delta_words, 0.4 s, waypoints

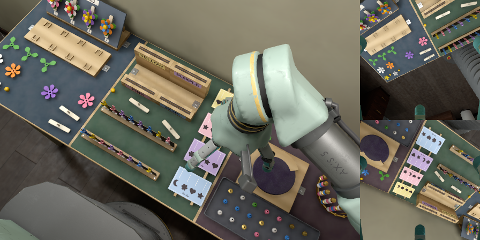R 106 521 149, 0 100 -1, -87 0 50, 142, tips 0 -82 147, 71 41 147, -71 41 147. L -205 423 478, 0 100 -1, 87 0 -50, 142, tips 0 82 147, 71 -41 147, -71 -41 147. Base. Camera 897, 3 93 36, 100 -3 0

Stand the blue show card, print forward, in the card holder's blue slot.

R left 3 up 2 near 4 tipaway 0 L left 3 up 3 near 4 tipaway 0 B525500494
